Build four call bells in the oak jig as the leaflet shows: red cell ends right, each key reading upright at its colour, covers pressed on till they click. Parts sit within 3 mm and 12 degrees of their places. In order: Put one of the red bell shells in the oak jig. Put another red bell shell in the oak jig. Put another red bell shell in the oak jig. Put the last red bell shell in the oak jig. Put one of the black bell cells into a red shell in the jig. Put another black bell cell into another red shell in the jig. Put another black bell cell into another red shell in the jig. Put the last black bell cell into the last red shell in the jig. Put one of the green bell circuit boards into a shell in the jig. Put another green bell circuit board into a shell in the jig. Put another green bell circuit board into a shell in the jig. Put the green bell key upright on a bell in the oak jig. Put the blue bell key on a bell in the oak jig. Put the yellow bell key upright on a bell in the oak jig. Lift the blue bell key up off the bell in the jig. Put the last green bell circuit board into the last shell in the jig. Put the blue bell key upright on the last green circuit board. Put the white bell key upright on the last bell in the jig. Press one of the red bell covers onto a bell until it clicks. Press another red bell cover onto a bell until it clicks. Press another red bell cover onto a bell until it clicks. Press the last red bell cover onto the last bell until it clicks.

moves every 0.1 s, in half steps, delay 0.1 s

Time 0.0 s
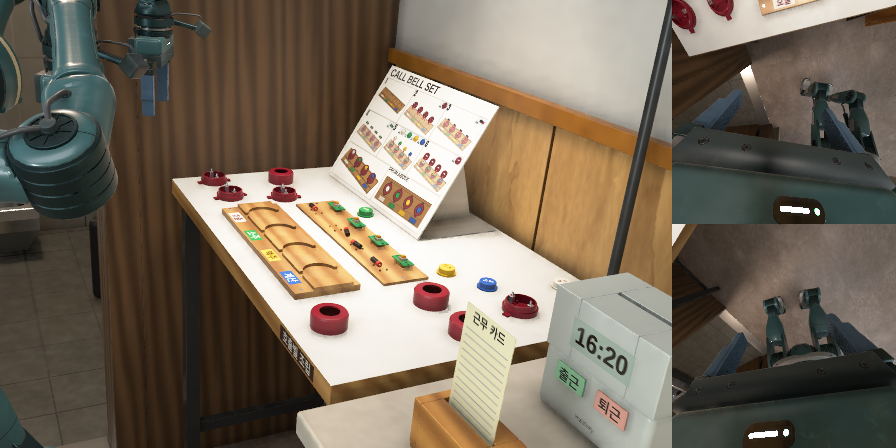C521 R421580491501600500500500400110e439557426 L422584596501600500501500400110e349533615

hold
R500494500 L500494500
R500482500e500482500 L500482500e500482500
R500464500e500464500 L500466500e500464500
R500452500e500452500 L500452500e500454500
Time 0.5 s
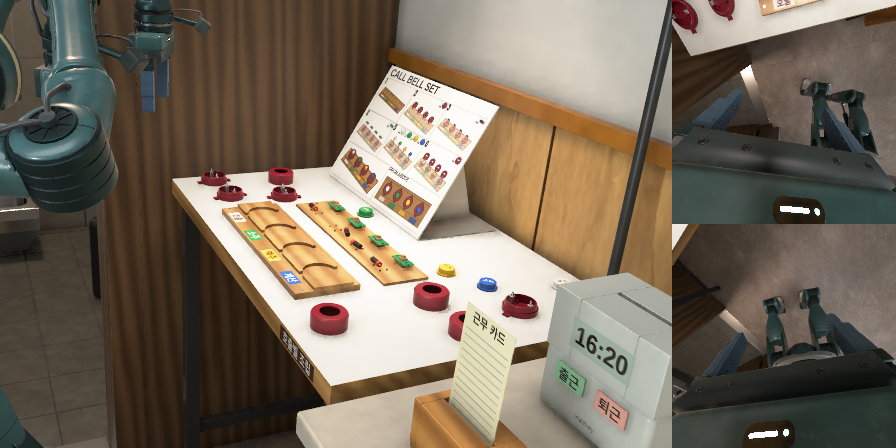C521 R421577491501600500500500400110e439555426 L422581596500600500501500400110e349532615

R500450500e500452502 L500448500e500454500
R500452500e500454502 L500450500e500456500
R500456500e500456500 L500456500e500456500
R500464500e500462498 L500466500e500458500
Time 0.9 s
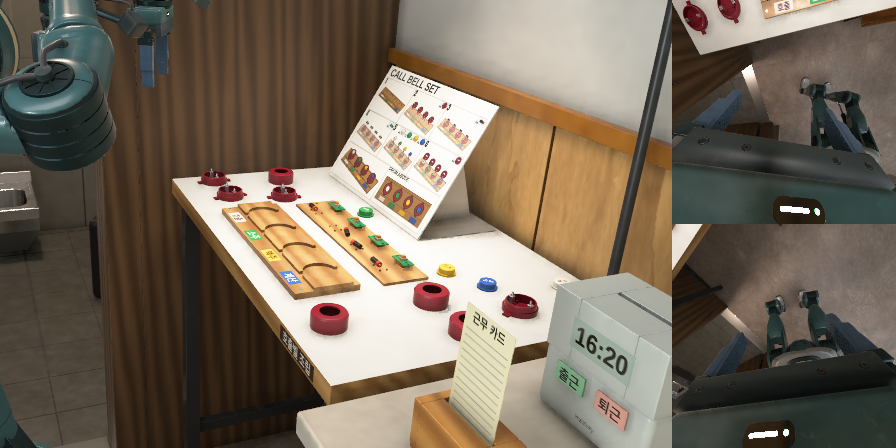C521 R421568491501600500500500400110e439545427 L422571596501600500501500400110e349522615

R500478500e500474498 L500480500e500468500
hold
hold
hold
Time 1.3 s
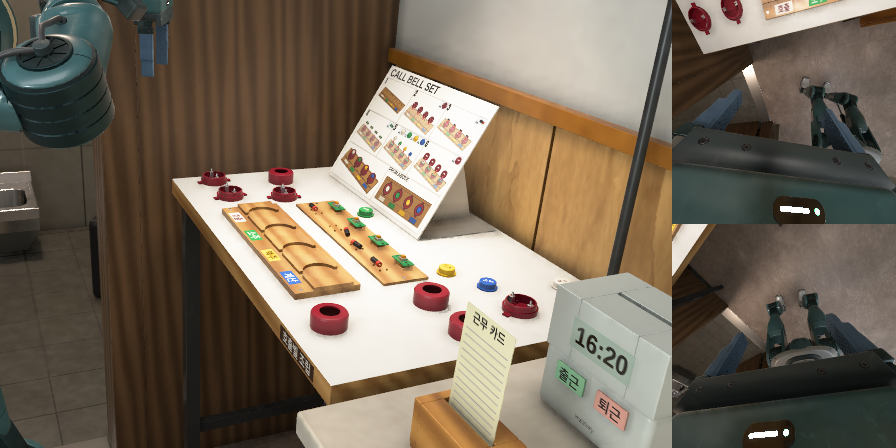C521 R421563491501600500500500400110e439539426 L422566596501600500501500400110e349515615

hold
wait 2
R500500500 L500502498498498500500
L498504496496498500500e495512506
L499508494494496499500e497518508
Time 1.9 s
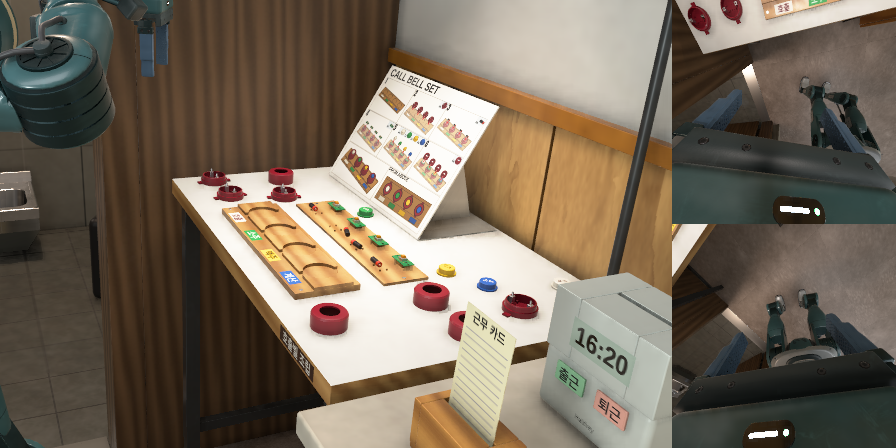C521 R421563491501600500500500400110e439539426 L422566596501600500501500400110e349516615

L499510490492494499500e499526510
L501514486488492499500e499534512
L502514482486492499500e501542514
L504516476484492499500e507546515
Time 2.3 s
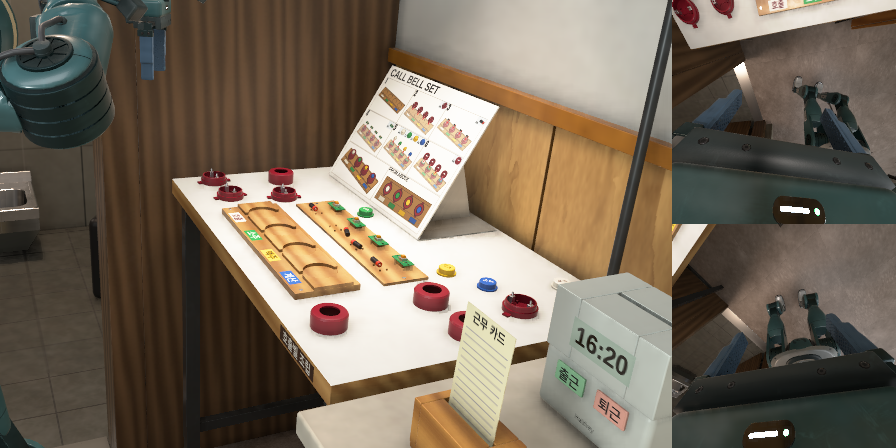C521 R421563491501600500500500400110e439540426 L422569593501600493505493400110e349521617

L507518468484494499500e511546513
L509518461484494501500e519552514
L512514455484496503500e529552513
L515512447484498503500e535552511
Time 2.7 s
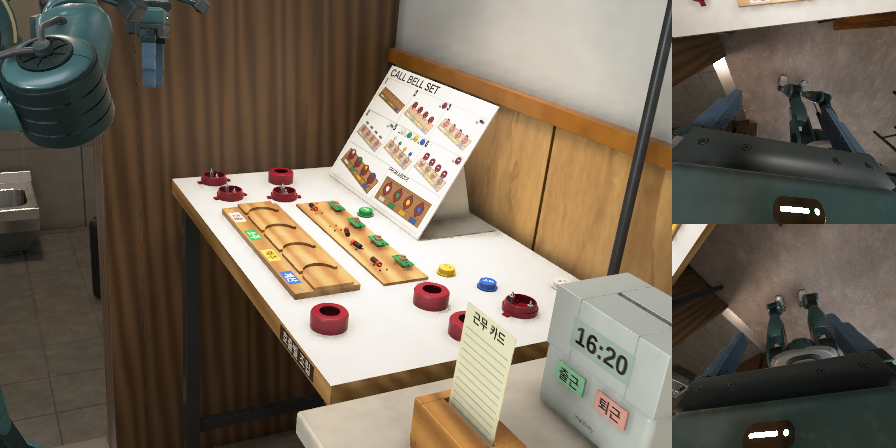C521 R421563491501600500500500400110e439539426 L423572587503598482511481402110e351532620

L515510443486500503500e543550510
L517504439490502503500e550542504
L518498435492504501500e558532501
Re498500500 L516494433494506503500e562524497
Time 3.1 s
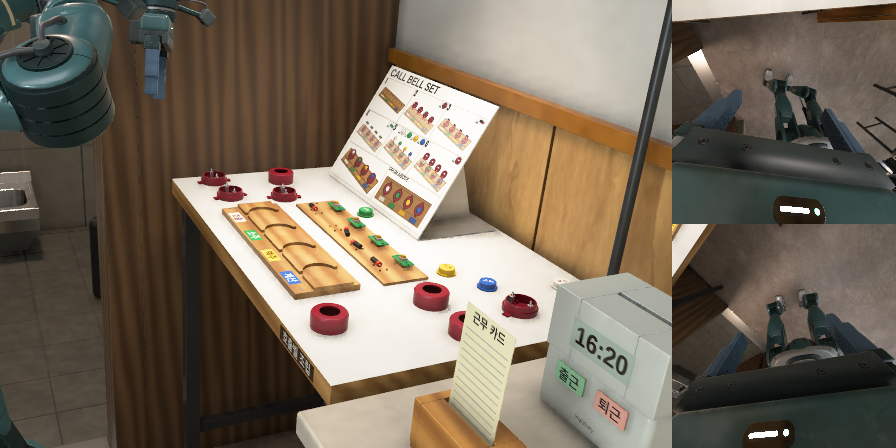C521 R421562491501600500500500400110e439539426 L426574575501596472511472405110e361542621

L516488435498508504500
L513486437504508502500
L509486443508508501500
L506482448510508501500
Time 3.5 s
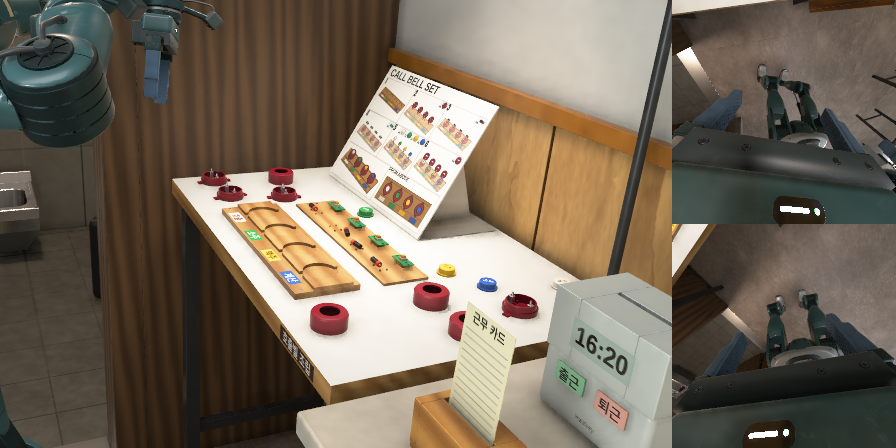C521 R421563491501600500500500400110e439539426 L429572561497596471507471405110e376548620

L504482454512506499500e562476481
L503482460514506499500
L501480466516504497500
Re498500500 L500482472516502497500e517414487
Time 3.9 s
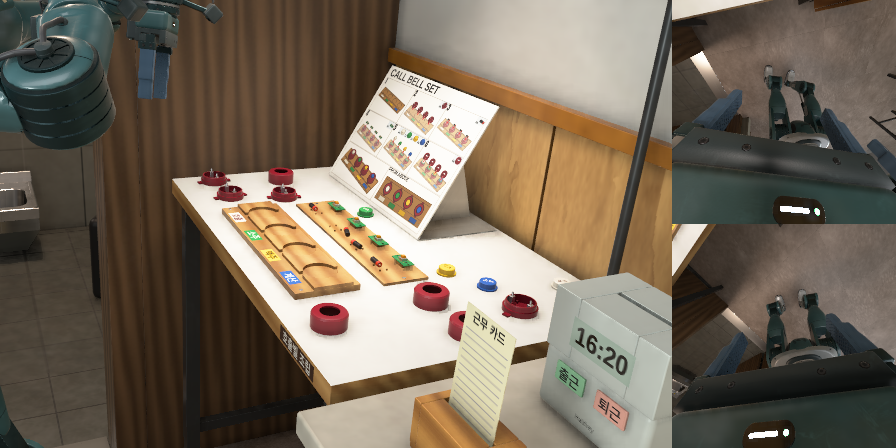C521 R421563491501600500500500400110e439540426 L431568551496598480502480402110e391546615

L500484480516502497500e503402490
L497484486516500495500e505420486
L497486488514498495500e514454483
L501490492512500497500e513470487
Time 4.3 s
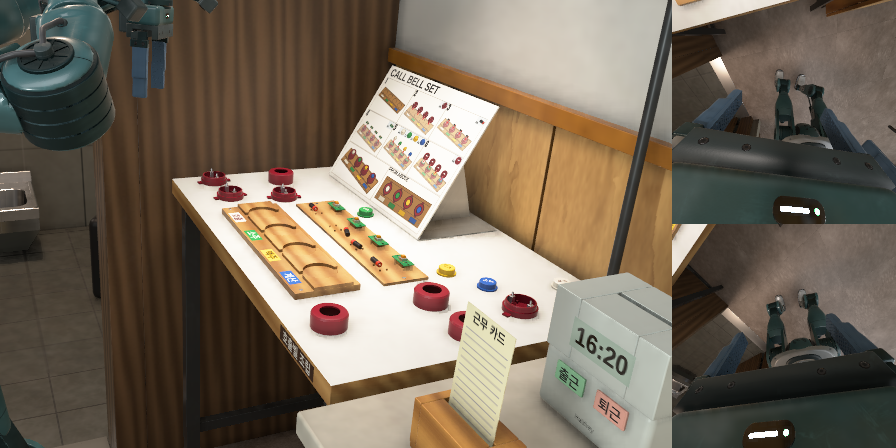C521 R421563491501600500500500400110e439540426 L430565546498600493500493400110e395533612

L500494496508500499500e509480491
L498496498506500499500
L498498498
hold
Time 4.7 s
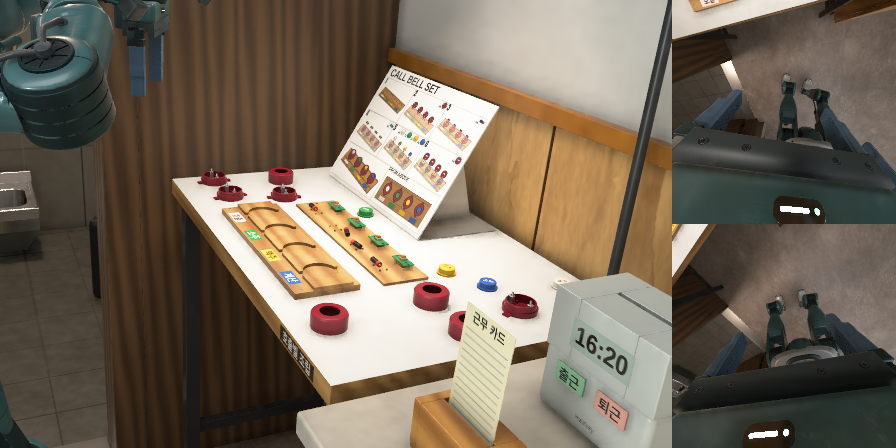C521 R421562491501600500500500400110e439540426 L430563545500600500501500400110e397528610

hold
hold
B503501501
B510502505
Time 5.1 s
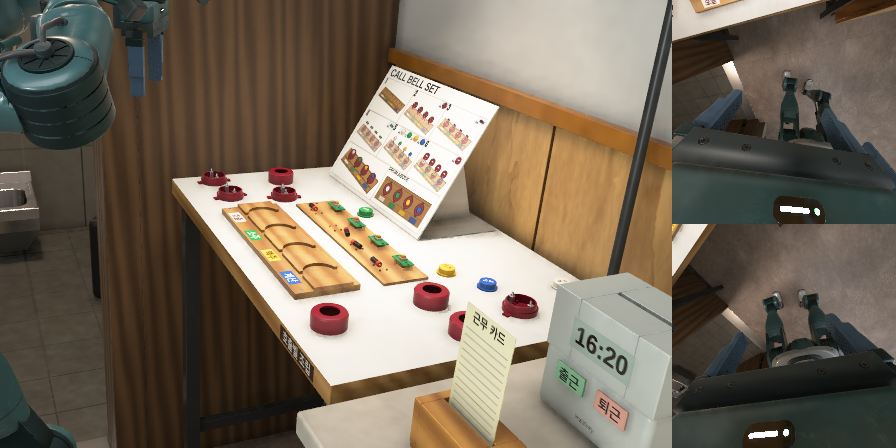C521 R421563491501600500500500400110e439540426 L430563545500600500501500400110e398528609

B521505511
B533508516
B544511520
B551514524
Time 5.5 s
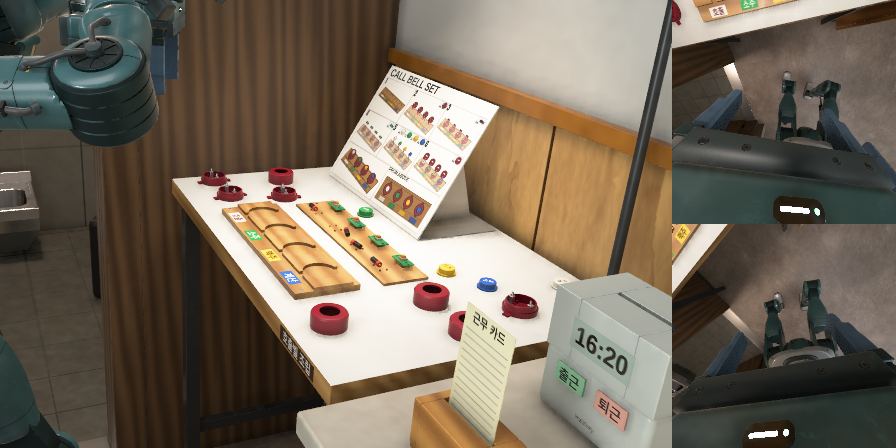C521 R431562497501600500504500400110e449540431 L438563550500600500504500400110e402528613

B557516528
B561516530
B563516531
B563517531
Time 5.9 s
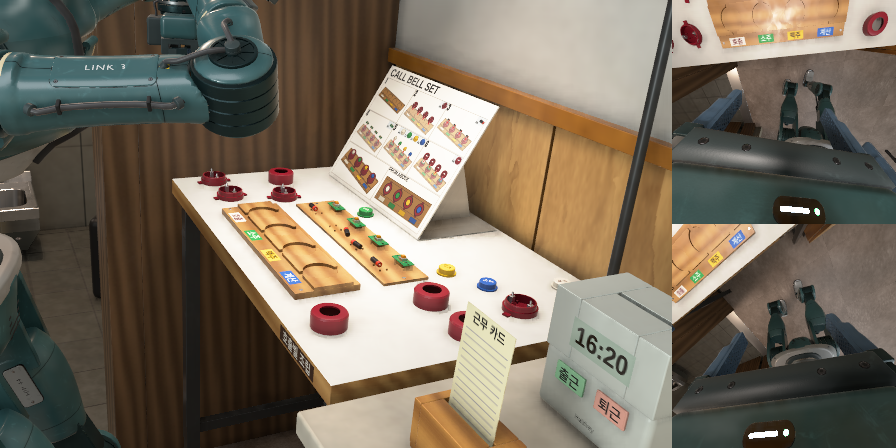C521 R456563511501600500512500401110e477540447 L458563565500600500513500401110e416528624

B560516529
B556515528
B549513524
B542511520
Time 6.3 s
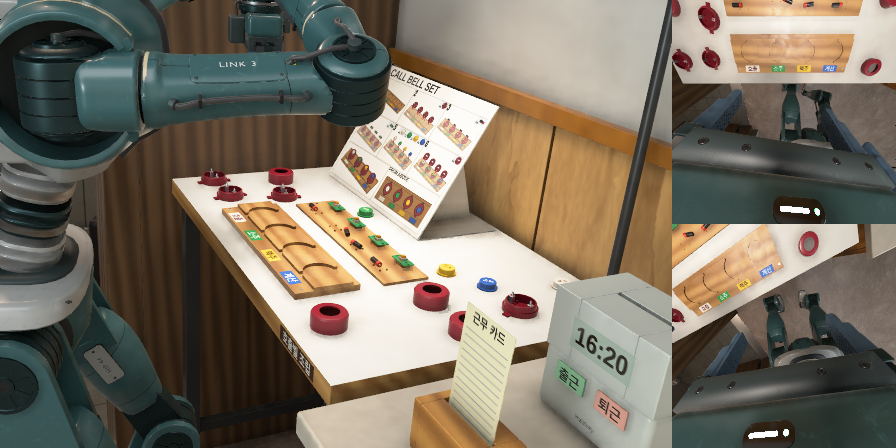C521 R479563528500600500521500402110e506540466 L476563582500600500521500402110e430528637

B532508516
B522505511
B511503505
hold
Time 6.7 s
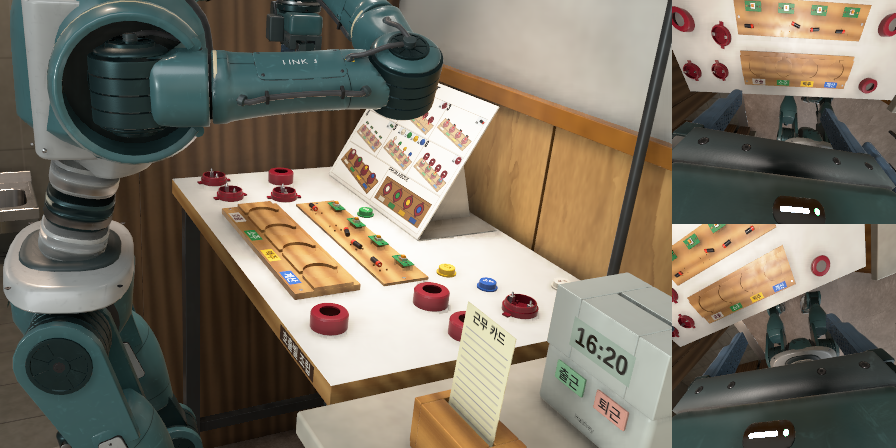C521 R490563537500600500525500403110e522540478 L485563591500600500526500403110e437528645

hold
hold
hold
hold
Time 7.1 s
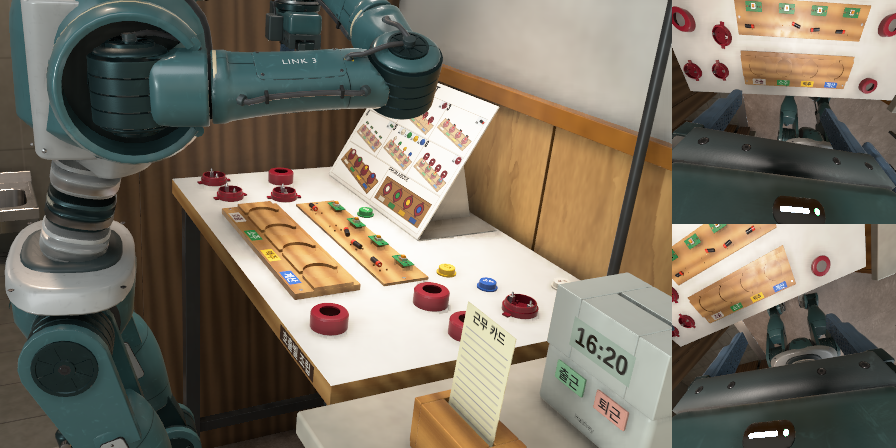C521 R489563537501600500525500403110e522540479 L484563591500600500526500403110e437528646

hold
hold
L499518514500500500460
L497540532500500500460
L496560548500500500460
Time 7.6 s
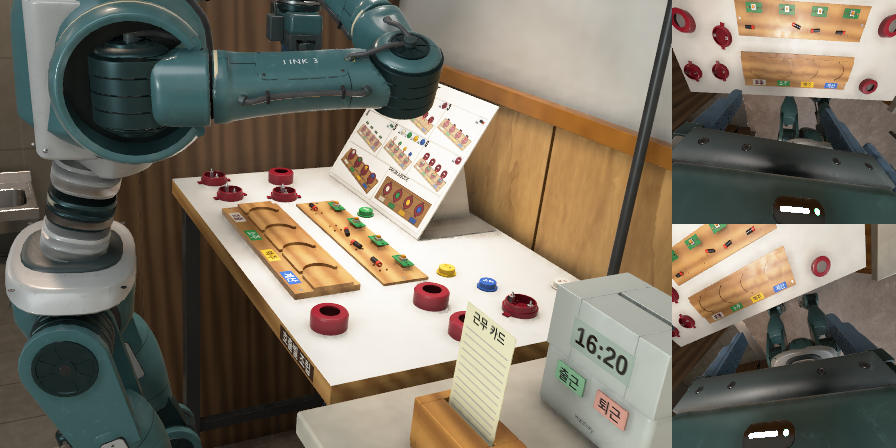C521 R489563537501600500525500403110e522540479 L485564592500600500525500403109e436529646

L495570558500500500465
L495576562
L494576564
L494576564
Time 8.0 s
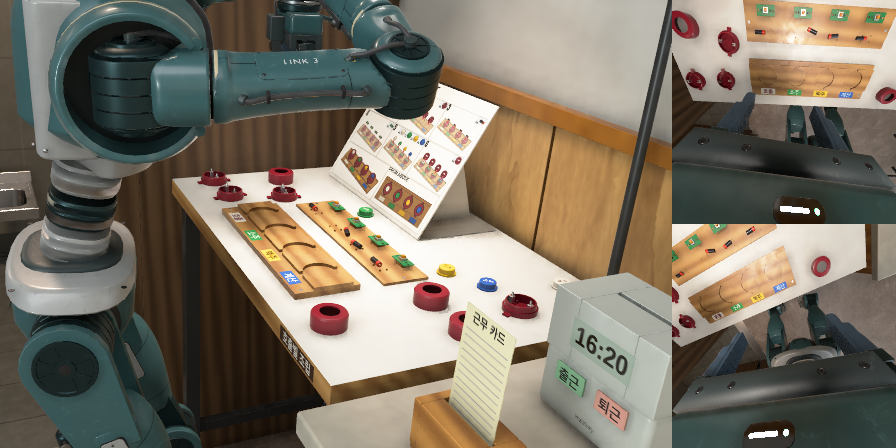C521 R489563537501600500525500403110e522540479 L484579604500600500525500403072e426537649

L494578564
L495576562
L494576564
L495576562
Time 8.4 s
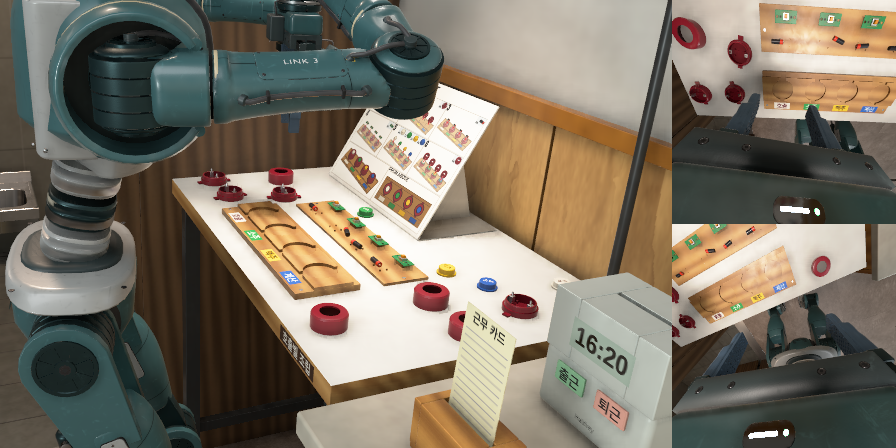C521 R489563537501600500525500403110e522540479 L483596617499600500525500403064e416543650

L495576562502502498500
L494576564
L494576564
L495574560500500500500
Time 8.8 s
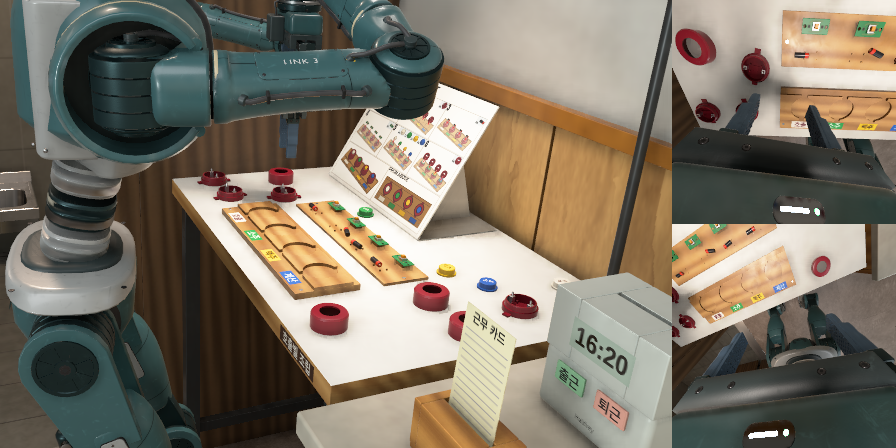C521 R489563537501600500525500403110e522540479 L482613631500600500525500403064e410546650

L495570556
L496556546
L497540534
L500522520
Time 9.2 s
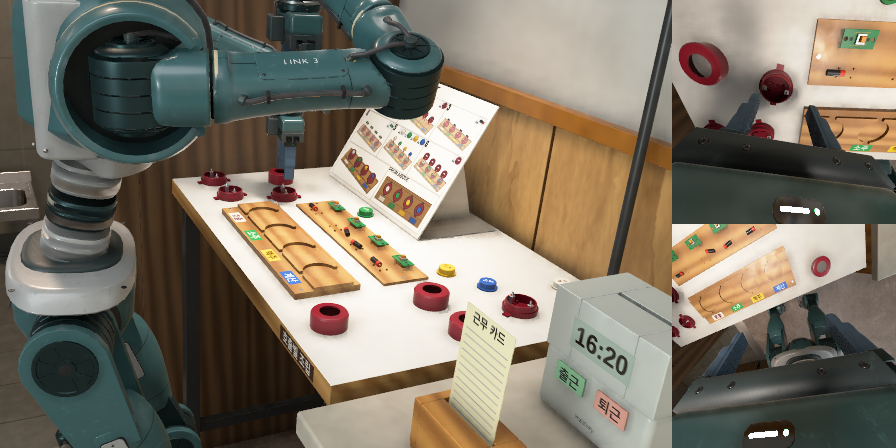C521 R489563537501600500525500403110e522540479 L481627643500600500525500403064e410548650

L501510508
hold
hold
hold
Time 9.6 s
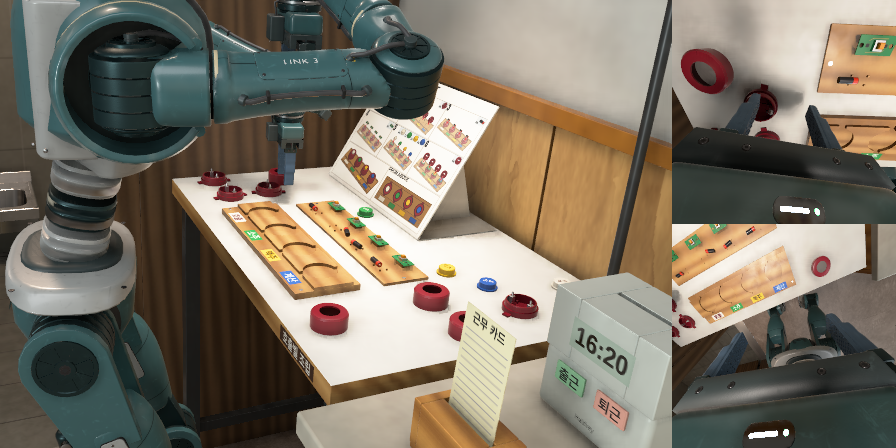C521 R489563537501600500525500403110e522540479 L481631646500600500525500403064e411549650

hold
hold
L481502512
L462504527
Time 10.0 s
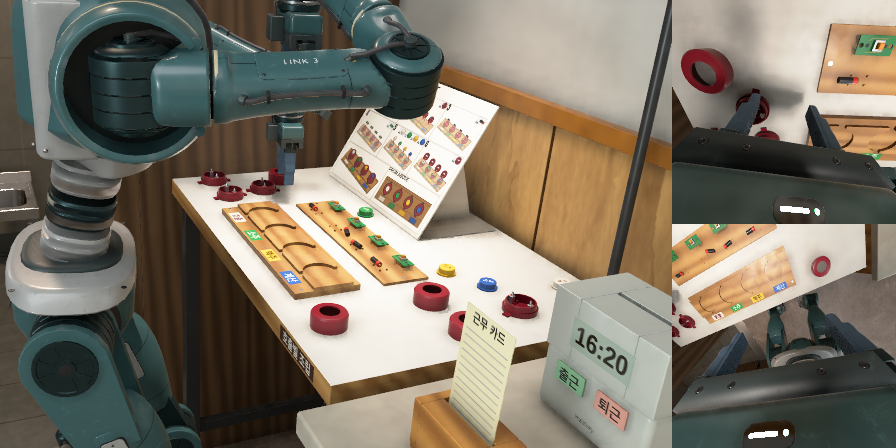C521 R489563537501600500525500403110e522540479 L481631646500600500525500403064e411549650

L453510534
L455516530
L470526519
L489532509
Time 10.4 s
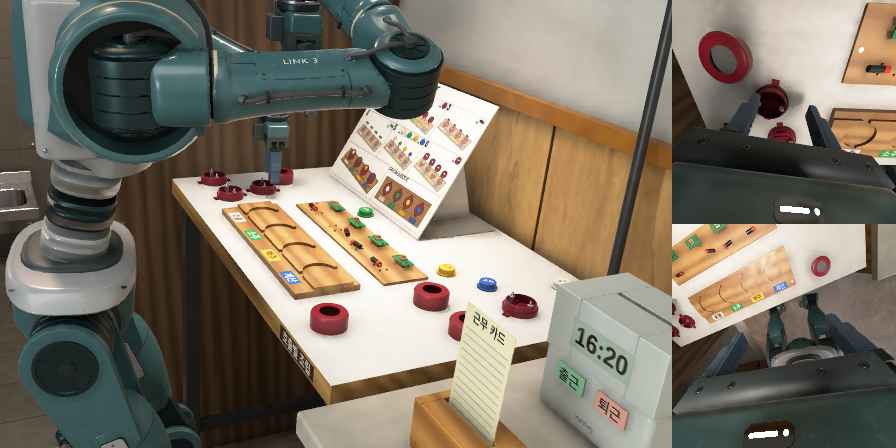C521 R489563537501600500525500403110e522540479 L472633652500600500525500403064e403548649

L500528502
L500520500500500500479
L500514500
L500514498
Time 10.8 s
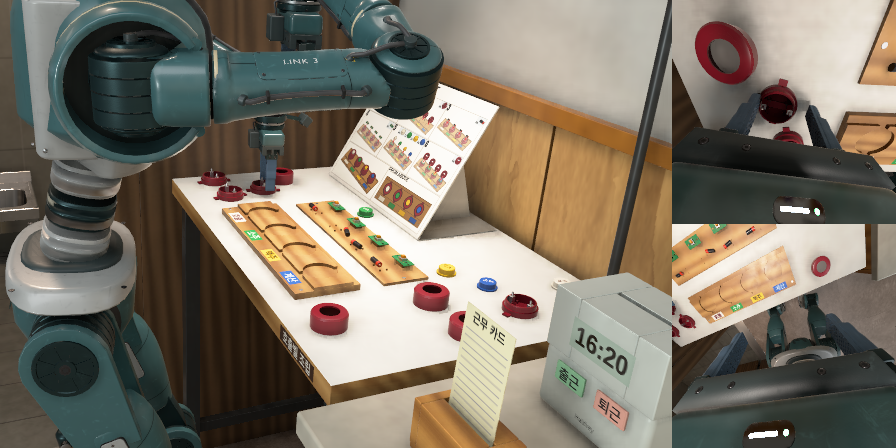C521 R489562537501600500525500403110e522540479 L471637653500600501525501403064e404548649

hold
hold
L496516498
hold
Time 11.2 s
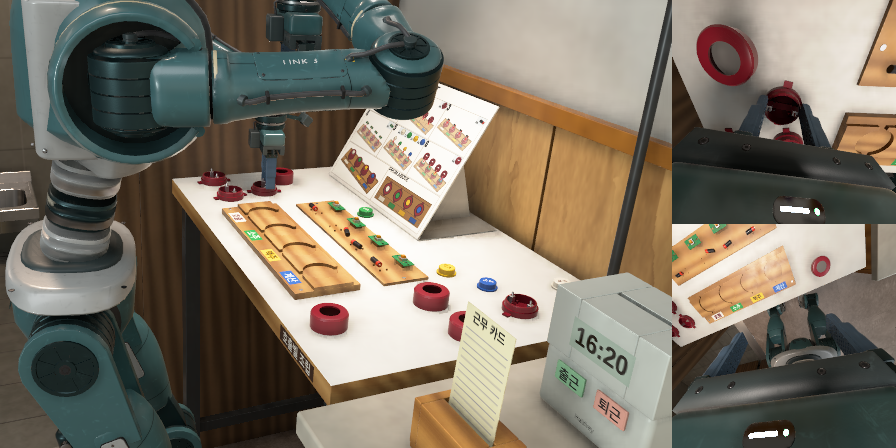C521 R489563537501600500525500403110e522540479 L471637653501600501525500403045e404548649

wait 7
L496516498500500500519
hold
L496514498
hold
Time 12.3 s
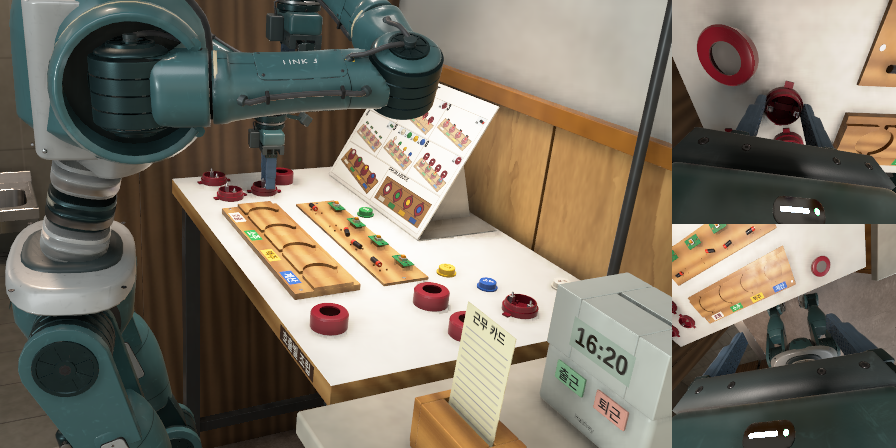C521 R489562537501600500525500403110e522540479 L471637653501600500525500403054e404548649

hold
hold
L496504504
L496488504
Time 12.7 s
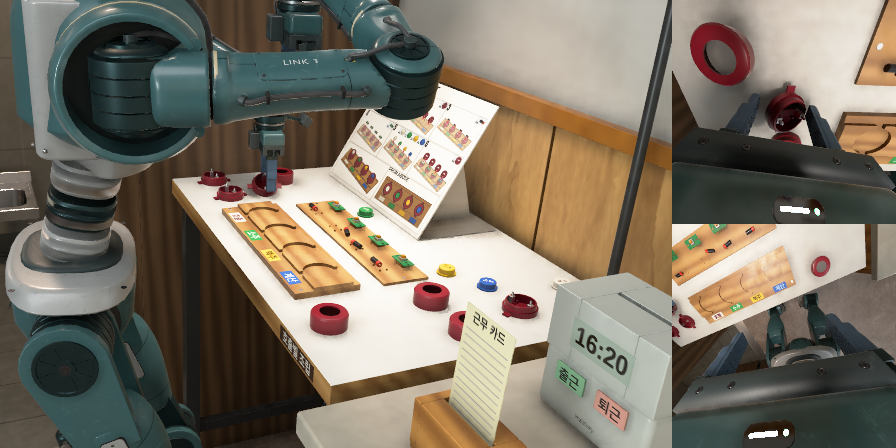C521 R489562537501600500525500403110e522540479 L471637652502600499525499403064e404548649

L498472502
L500462500
L500470500
L500484500
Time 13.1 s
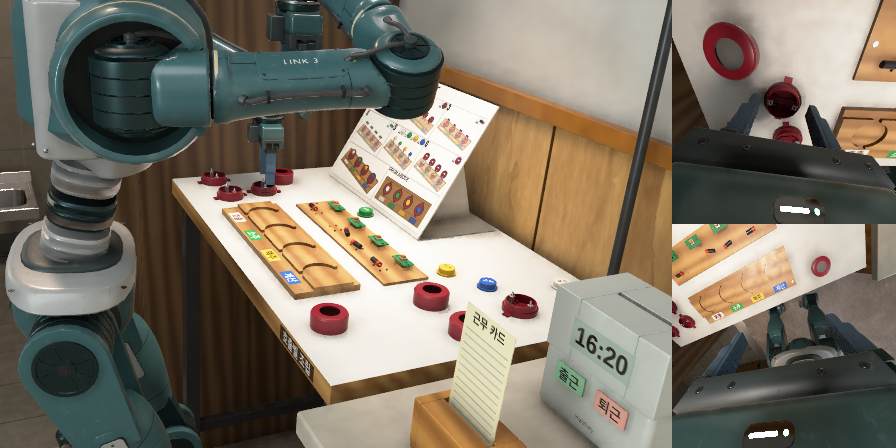C521 R489562537501600500525500403110e522540479 L470633653501600500525500403064e401547649

L502494500
hold
hold
hold
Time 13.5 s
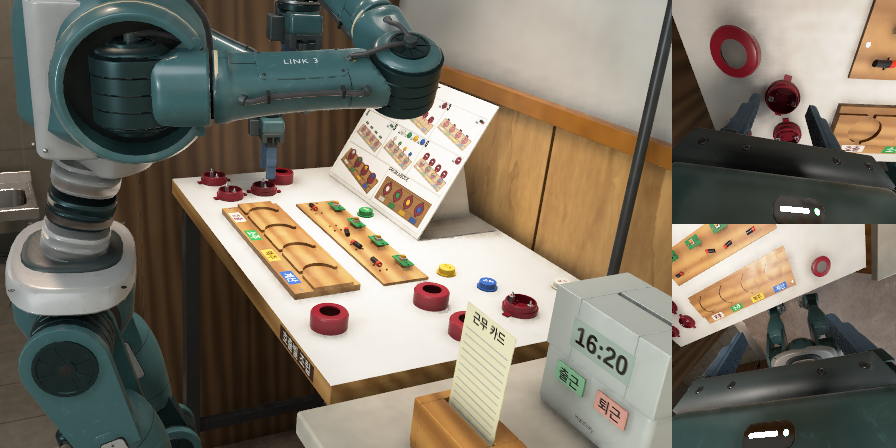C521 R489562537501600500525500403110e522540479 L471630653501600500525500403064e401547649

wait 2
L494514499500504500500
L488526499500506500500
L490532499
L496530500
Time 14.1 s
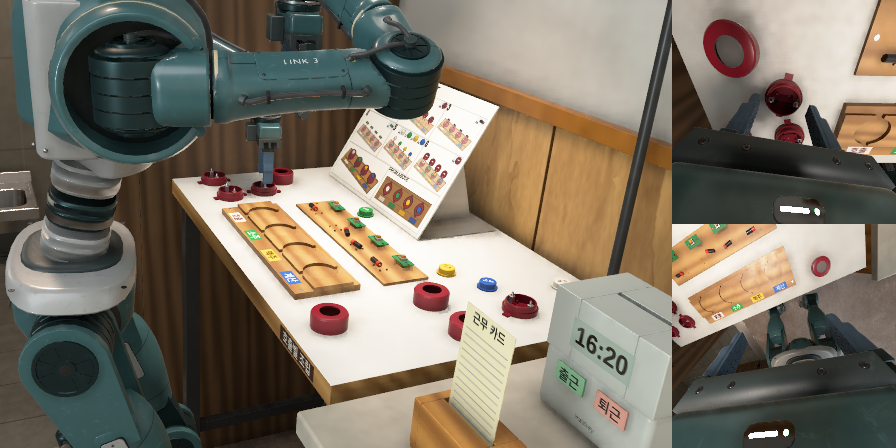C521 R489563537501600500525500403110e522540479 L469634653501600500522500403064e401547649

L500524500
L500516500500500500479
L500510500
hold
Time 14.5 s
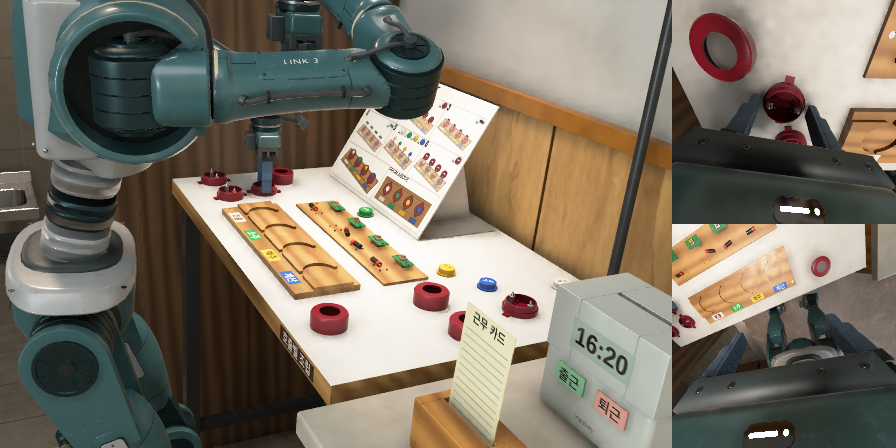C521 R489563537501600500525500403110e522540479 L469639653501600500522500402059e403548649

L500502500
hold
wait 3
L500478500
L500454496
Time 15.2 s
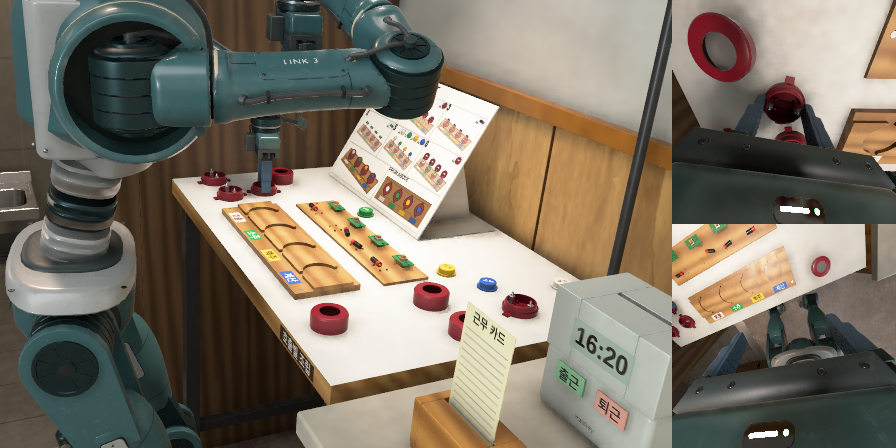C521 R489563537501600500525500403110e522540479 L469639653501600500522500402051e403548649

L502442472500496500500
L505448444500490500500
L507466422500486502500
L510484411500484502500
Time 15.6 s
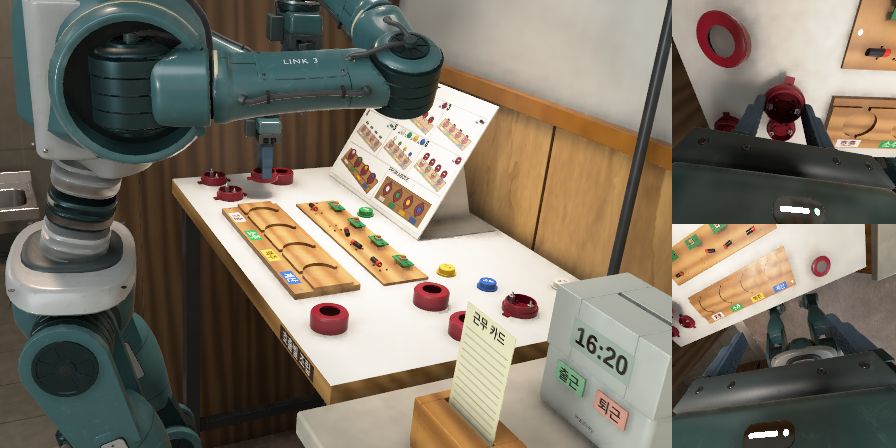C521 R489563537501600500525500403110e522540479 L469628647501600501526500403051e399546648

L510492405500484500500
L508494404498484500500
L508506408498486500500
L507518416500490500500
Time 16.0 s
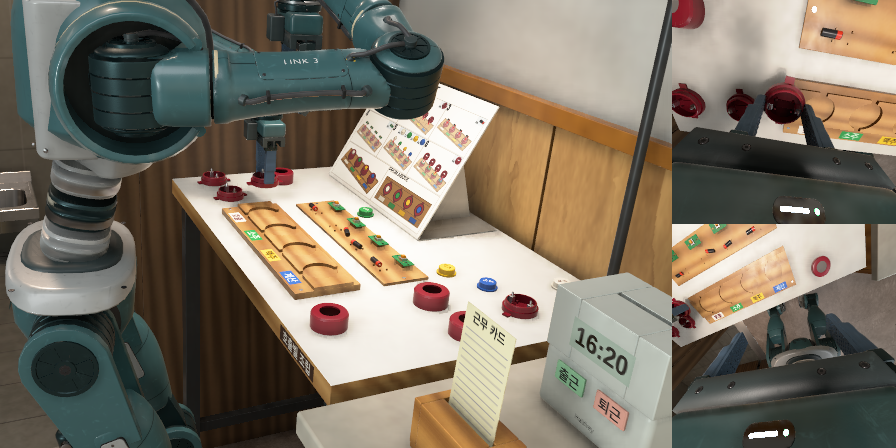C521 R489563537501600500525500403110e522540479 L471626627500600501537500407051e403548649

L504524434500494500500
L502526454
L502518476
L501508490
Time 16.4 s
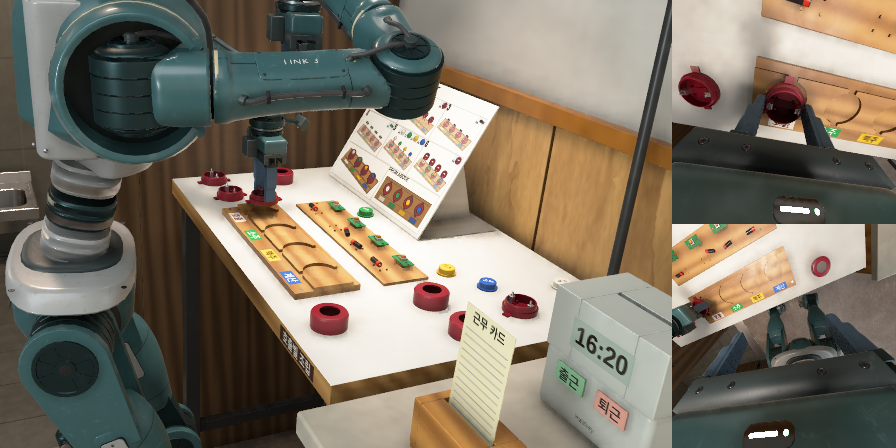C521 R489563537501600500525500403110e522540479 L472630612500600501542501409051e412551650

hold
hold
hold
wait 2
L500512500
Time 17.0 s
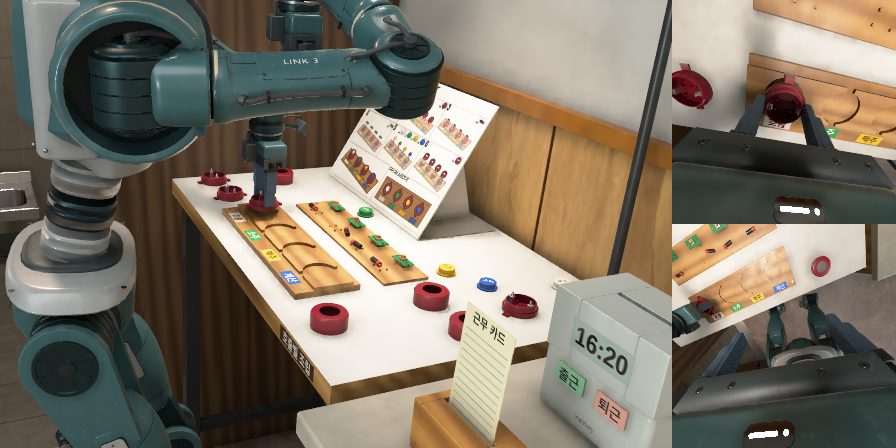C521 R489563537501600500525500403110e522540479 L472631611500600501542500409051e413552650

L500522502e506498503
L500522502498500500500
L502514500
L498510498500500500500
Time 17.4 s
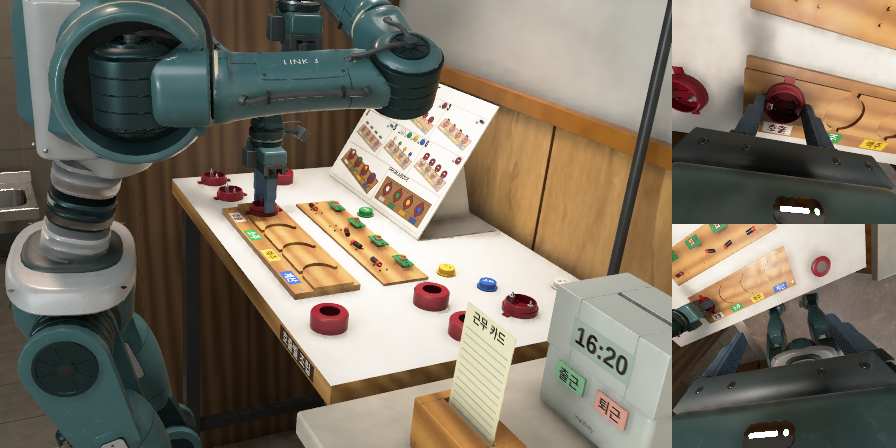C521 R489563537501600500525500403110e522540479 L472635611500600500542500409051e414552650

L500506500
hold
hold
L500502500500500500514
L500502500500500500508
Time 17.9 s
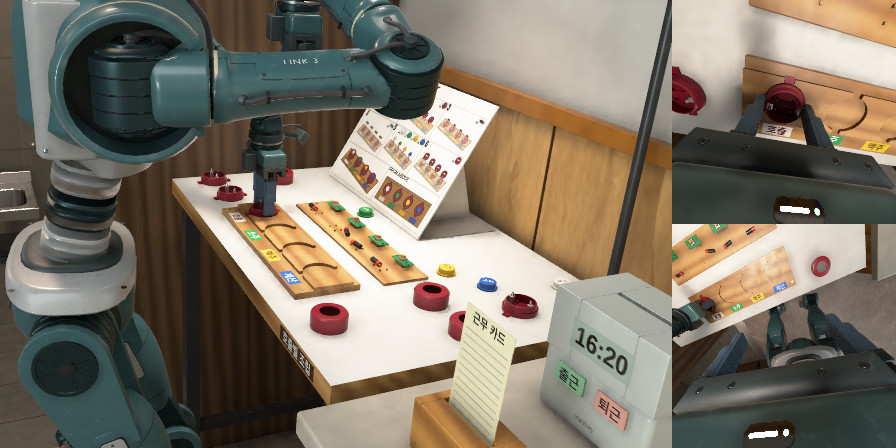C521 R489563537501600500525500403110e522540479 L472636611500600500542500409051e415552650

hold
hold
L500486500
L498462502
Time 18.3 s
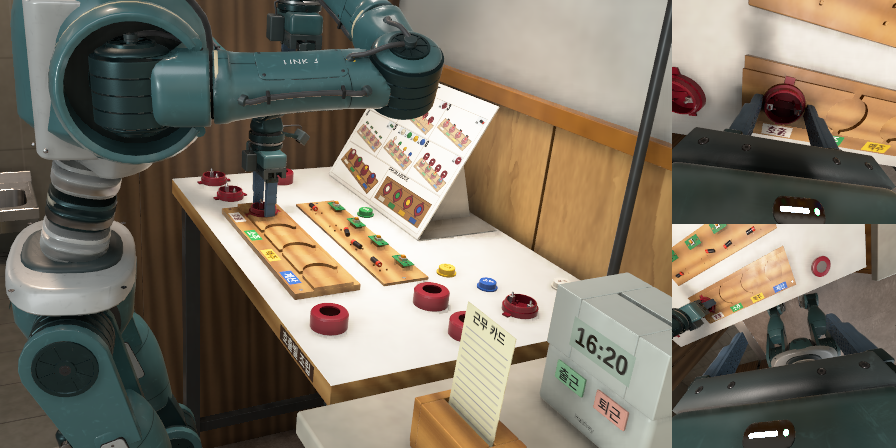C521 R489563537501600500525500403110e522540479 L472636611500600500542500409059e415552650

L488452519500496500500
L468458547500492500500
L452472568500488500505
L445488580500486500500
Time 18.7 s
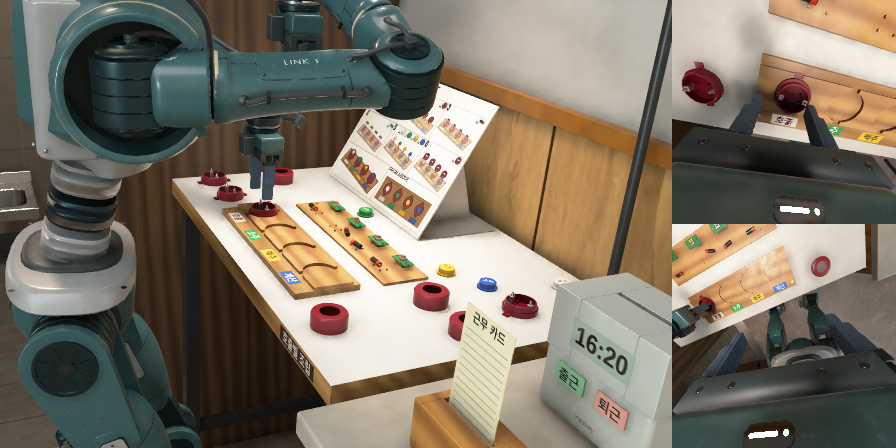C521 R489563537501600500525500403110e522540479 L470629614500600500544500410059e406549650

L445500584500486500500
L445510582500488500500
L452516570500492500500
L463518553e469496487
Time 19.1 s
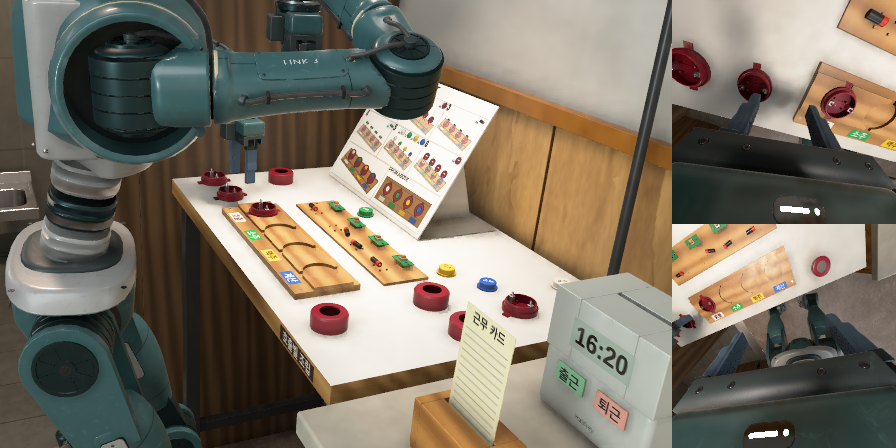C521 R489563537501600500525500403110e522540479 L457627633501600500553499415064e388544645

L477516534e483502492
L488510517
hold
hold
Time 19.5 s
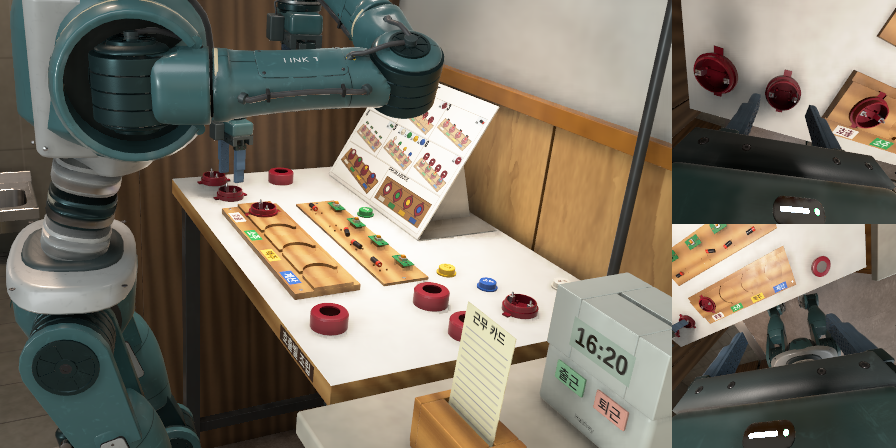C521 R489562537501600500525500403110e522540479 L452630641501600500554499416064e384543643

L500500500
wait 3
L502516500500498500500
L502532500
L500534500
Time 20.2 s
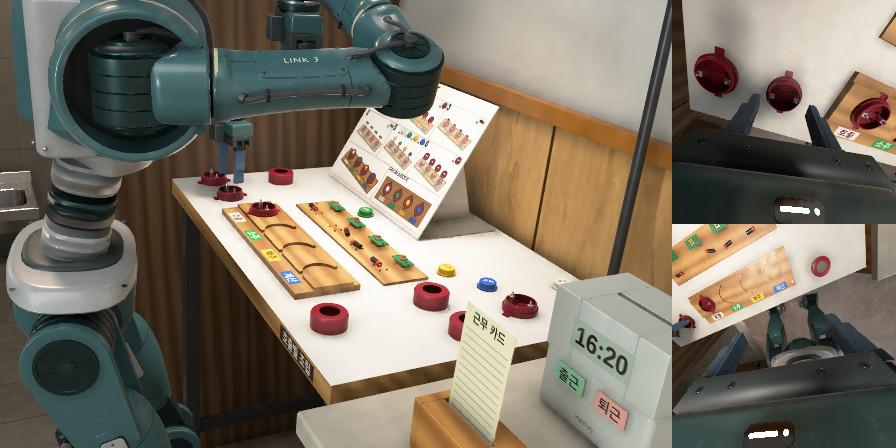C521 R489563537501600500525500403110e522540479 L452632641501600500555499416064e384543643

L500528498
L498522498
L500514500500500500479
L500508500
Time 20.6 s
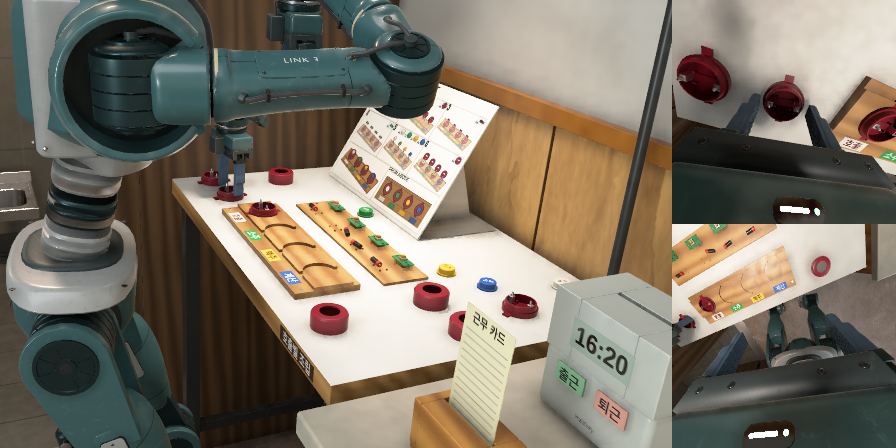C521 R489563537501600500525500403110e522540479 L452638641501600500555499416064e388544645

L500504500
hold
hold
L500478500
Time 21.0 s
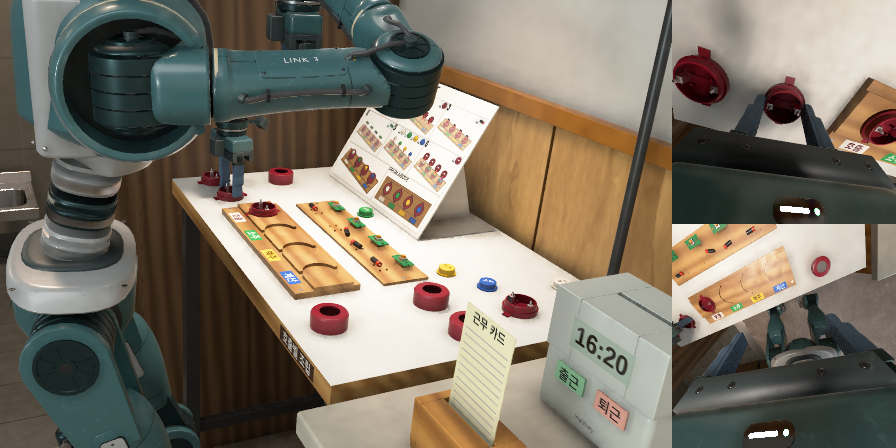C521 R489563537501600500525500403110e522540479 L452639641501600500555499416051e388544645

L502452498
L512436481502502500500
L524436458500504500500
L538458437500506500500
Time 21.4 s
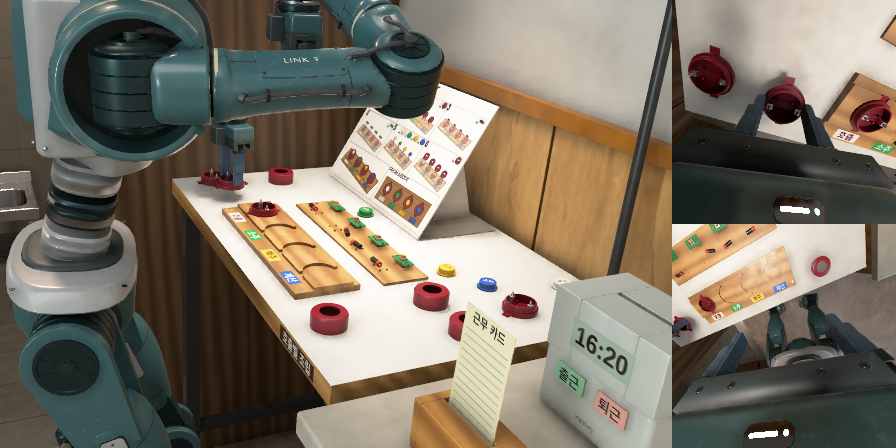C521 R489563537501600500525500403110e522540479 L453630640501600500555500416051e385543643

L549482420500506500500
L554494414500506502500
L554496412498506500500
L554496412498506500500
